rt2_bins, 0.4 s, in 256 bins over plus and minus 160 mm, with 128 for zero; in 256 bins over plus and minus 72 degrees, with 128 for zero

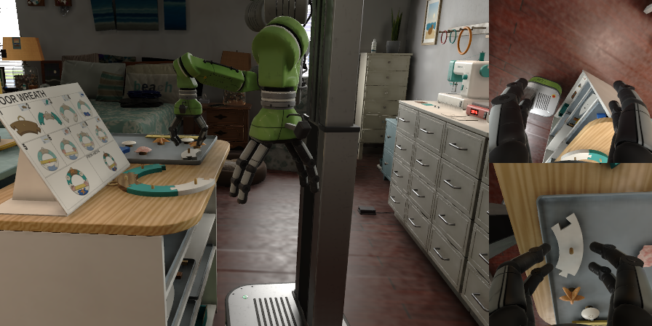R 355 -69 61, 0 0 -100, 99 -17 0, 59, tips 18 -37 146, 18 37 146, -18 38 146, -18 -37 146. L 171 619 120, 0 0 -100, 95 33 0, 126, tips 18 74 147, 18 -74 147, -18 -74 147, -18 74 147. Base. Camera 297 1309 359, -10 -96 -26, -100 10 1

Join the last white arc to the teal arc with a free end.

0 128 127 127 128 128 128 135 128 128 128 128 128 128 128 128 128 128 128 128 128 128 128 128 128 128 0 128 128 128 128 128 128 128 128 128 128 128 128 128 128 128
